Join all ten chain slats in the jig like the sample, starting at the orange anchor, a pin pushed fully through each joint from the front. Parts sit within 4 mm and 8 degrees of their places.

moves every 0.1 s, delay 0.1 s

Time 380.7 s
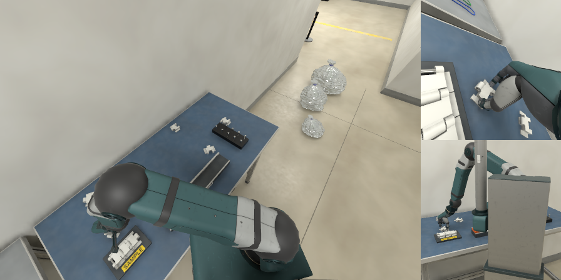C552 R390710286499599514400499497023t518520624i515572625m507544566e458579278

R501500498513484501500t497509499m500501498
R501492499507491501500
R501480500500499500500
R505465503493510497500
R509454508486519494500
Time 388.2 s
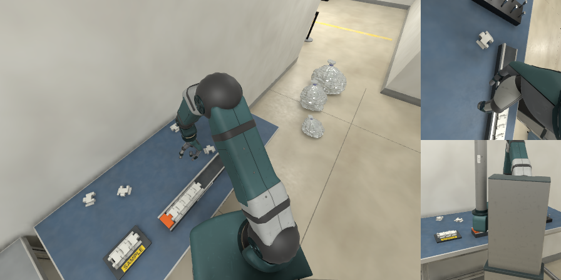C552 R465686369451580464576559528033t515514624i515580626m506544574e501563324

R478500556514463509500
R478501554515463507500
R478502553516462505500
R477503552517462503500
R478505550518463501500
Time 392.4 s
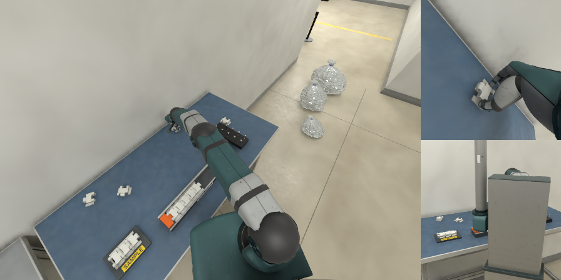C552 R439710437517597518427500569025t515518624i515572625m506544571e492618342

hold
R500495499t501505500i501496500m500500499
R501487499499501500500t501509499i501492499m500500497
R503474497493508503500t501510499i501491499
R507465492487517507500t501510498i501490498m500500497
R512464483481526509500m500500497
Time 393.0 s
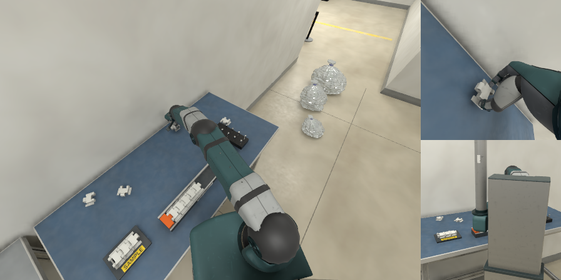C552 R440703435515598510433503574023t515519624i515572626m506544568e493609341

R517468475478531509500i501490498m500500497
R522473468477534508500m500500497
R525478463478536507500
R526484459479537505500m500501498
R526488457479537503500
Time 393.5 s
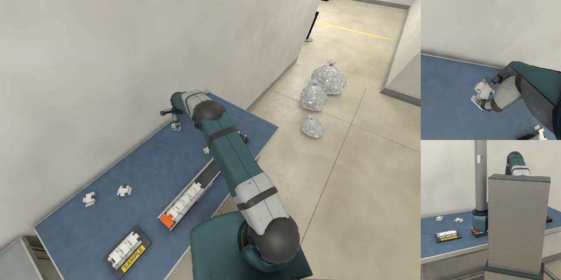C552 R449689418492595470483528594023t515519624i515571625m506544564e497586338

R527491456480537501500
R528493454481538499500
R529495453482538498500
R529497452483539496500
R528499450484539494500
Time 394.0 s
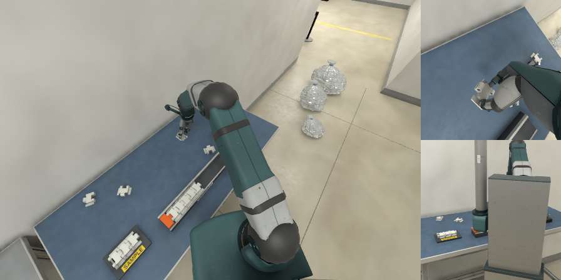C552 R462684394463582456542557571024t515519624i515571625m506545563e503569330

R528500449484539491500
R527502449485538489500
R526504449486538487500
R525506449487537485500
R524507450489536482500
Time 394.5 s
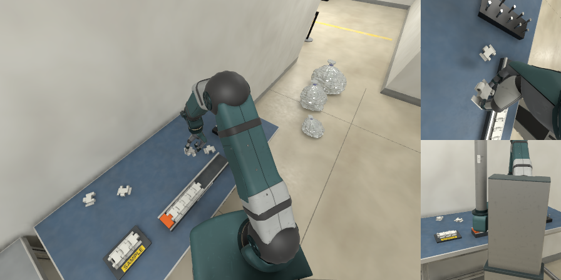C552 R476685368450580468583555509024t515519624i515571625m506545563e505560324

R522510452490535480500
R520512456491533478500
R515515464493529478500
R511517473495524479500
R507516482496518483500
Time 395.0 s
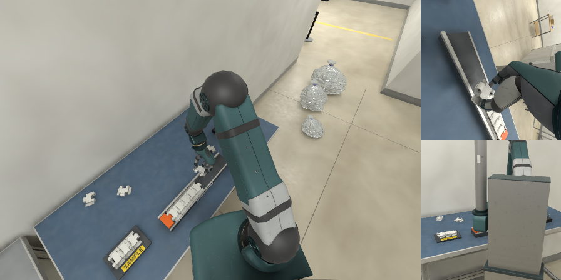C552 R487691346466592482584521451024t515519624i515571625m506545563e501563324

R503513491497512488500
R501508497499507493500
hold
hold
hold
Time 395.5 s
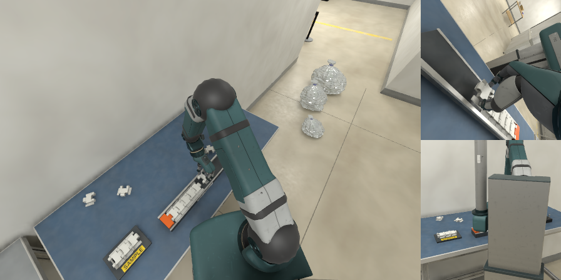C552 R489696342478596484577507437024t515519624i515571625m506545563e498567326

hold
hold
hold
R501507499499499500500
R501513499498498500500
R499512501
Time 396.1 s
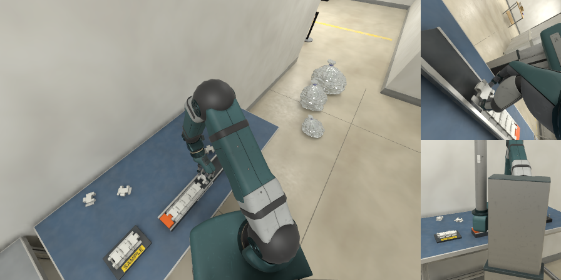C552 R489699342478596482578506438024t515519624i515571625m506545563e498569328

R498507502
R499505501
R500504500
R500503499500500499500t500509499
R499502498499500499500
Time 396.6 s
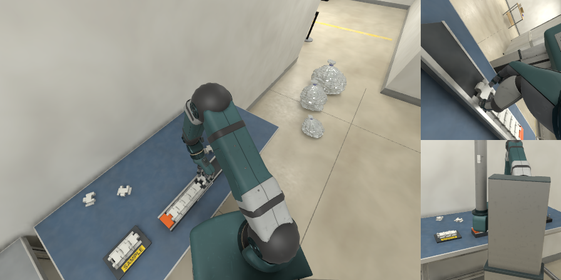C552 R488702342479596481579505438024t515519624i515571625m506545563e497572329

R497501496500500498500
R495500494501500498500
R494499493502500498500
R495500493502500498500
R496500495502500499500
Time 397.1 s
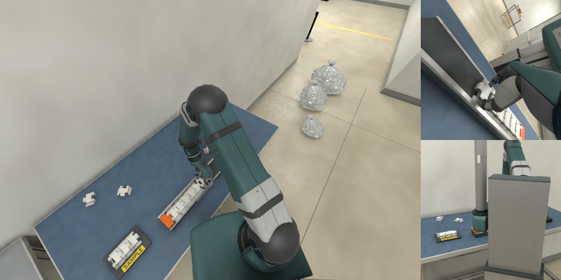C552 R486702340482597483579504438024t515519624i515571625m506545563e494572328

R498500497
hold
hold
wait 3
Rt500505499i501495499
R500499500t501500500i500499500
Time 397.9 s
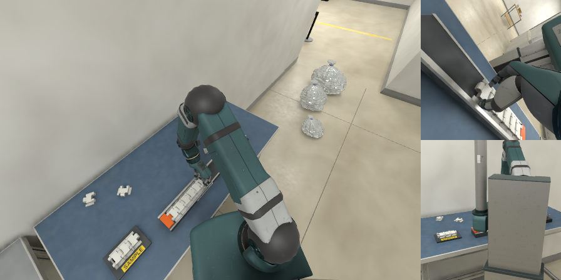C552 R485702339482597484579504438024t515519624i515571625m506545563e493571327

Rt500498500i500502500
R500498500t500496500i500504500
R500490500t500493500i500509500m500499503
R497481499501497502500t500492500m500500506
R485476497504487510500t500497500i500504500m500500506
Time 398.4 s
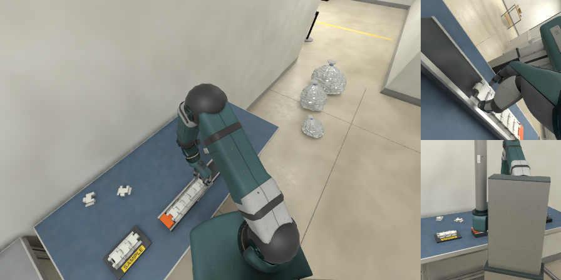C552 R485699338482597484579504439032t515514624i515579626m506544565e494570326

R471475496507476518500t500501500m500500506
R456479494509469521500m500499505
R445485493509465521500
R438490494509463520500m500500502
R435492495510463520500
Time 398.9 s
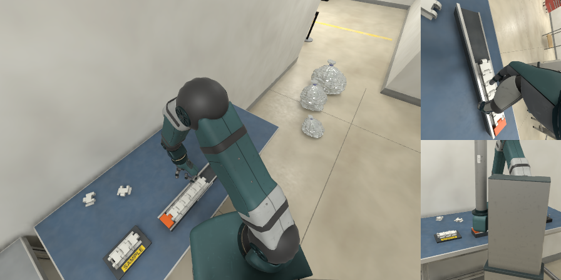C552 R459688335458588480591542493034t515513624i515581626m506543573e491556309

R434494495510464519500m500500501
R433496495511465518500
R431498495511466517500
R430499494512468516500
R430501493513469516500
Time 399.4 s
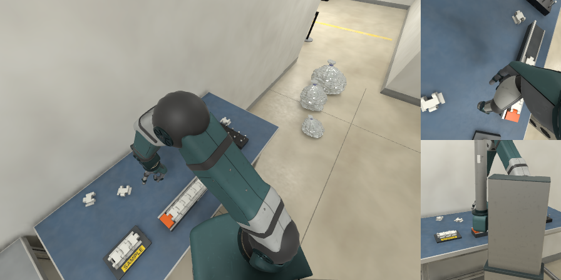C552 R423686331449578465558562553034t515513624i515581626m506543574e481558301

R430502492514469516500
R430504492514470515500
R429506492515471515500
R429508491517472515500
R430510491518473515500
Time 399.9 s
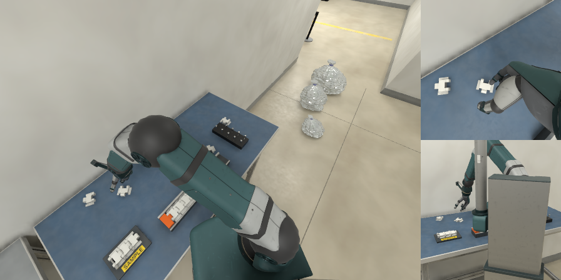C552 R385688326451576457503550586034t515513624i515581626m506543574e468571297

R432514491520473515500
R435517492521475515500
R445521493521478514500
R458523495519482513500
R475523497515488511500
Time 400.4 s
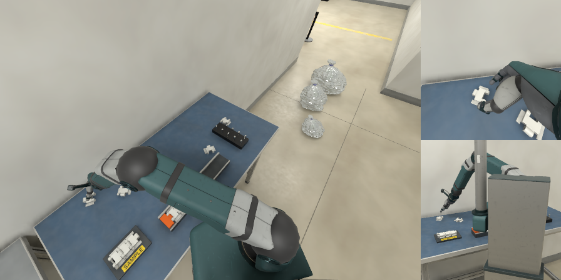C552 R355697322451579464455513588034t515513624i515581626m506543574e456593295

R487520499511492508500
R495513500506496504500
R499505501502499502500
hold
R501500501
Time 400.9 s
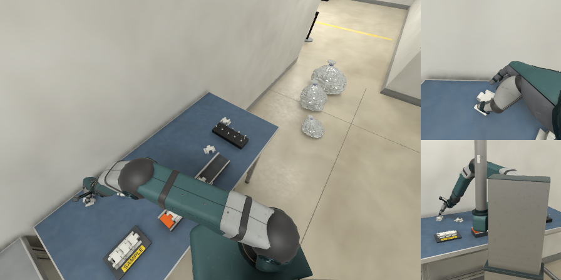C552 R351702322448579468448500585034t515513624i515581626m506543574e454600295

hold
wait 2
R500508500
R500517500
R500520500
R500515500
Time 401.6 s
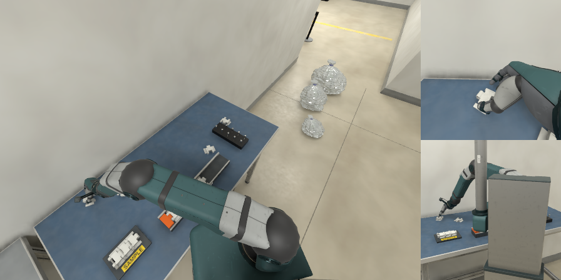C552 R351707322448579468448500586034t515513624i515581626m506543574e453605295

R501509500
hold
hold
hold
Rt500505500i500495500
hold
